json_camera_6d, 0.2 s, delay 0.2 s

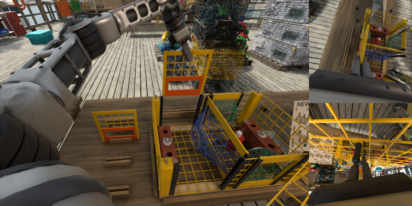R 468 270 97, -24 12 96, -85 45 -27, 11. L 141 -191 547, 51 65 56, 8 61 -79, 5. Base. Head 40 38. Camera 1349, 0 -79 -62
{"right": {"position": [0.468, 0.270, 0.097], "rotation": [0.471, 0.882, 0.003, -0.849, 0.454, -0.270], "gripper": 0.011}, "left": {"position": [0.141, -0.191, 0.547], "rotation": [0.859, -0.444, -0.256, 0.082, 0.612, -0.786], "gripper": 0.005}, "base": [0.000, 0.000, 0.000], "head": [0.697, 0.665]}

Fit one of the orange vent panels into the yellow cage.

{"right": {"position": [0.468, 0.269, 0.095], "rotation": [0.470, 0.883, 0.004, -0.849, 0.454, -0.269], "gripper": 0.000}, "left": {"position": [0.140, -0.156, 0.575], "rotation": [0.860, -0.443, -0.255, 0.084, 0.615, -0.784], "gripper": 0.000}, "base": [0.000, 0.000, 0.000], "head": [0.695, 0.665]}
